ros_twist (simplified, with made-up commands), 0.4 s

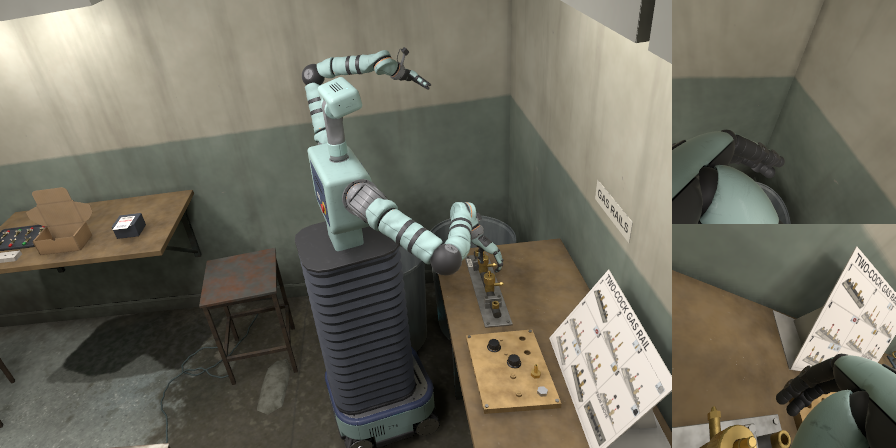R 394 -330 133, 0 0 -100, 45 -90 0, 53, tips 13 6 104, 18 72 105, 3 72 105. L 427 237 597, 65 -54 -53, -41 -84 36, 81, tips 13 10 103, 18 -89 104, 3 -89 105. Base. Camera -292 -1665 1287, 12 84 -53, 96 -24 -16

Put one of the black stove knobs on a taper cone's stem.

right_twist: {linear: {x: 0.000, y: 0.000, z: 0.000}, angular: {x: 0.00, y: 0.00, z: 0.00}}
right_gripper: {position: 0.060}
right_thumb: {thumb_x: 0.000, thumb_y: -0.041, thumb_z: -0.002}
right_index: {index_x: -0.011, index_y: 0.042, index_z: -0.004}
right_middle: {middle_x: 0.004, middle_y: -0.083, middle_z: -0.096}
left_twist: {linear: {x: -0.001, y: 0.000, z: 0.001}, angular: {x: 0.00, y: 0.00, z: 0.00}}
left_gripper: {position: 0.081}
left_thumb: {thumb_x: 0.000, thumb_y: 0.000, thumb_z: 0.000}
left_index: {index_x: 0.000, index_y: 0.000, index_z: 0.000}
left_middle: {middle_x: 0.000, middle_y: 0.000, middle_z: 0.000}
cmd_vel: {linear: {x: 0.000, y: 0.000}, angular: {z: 0.000}}
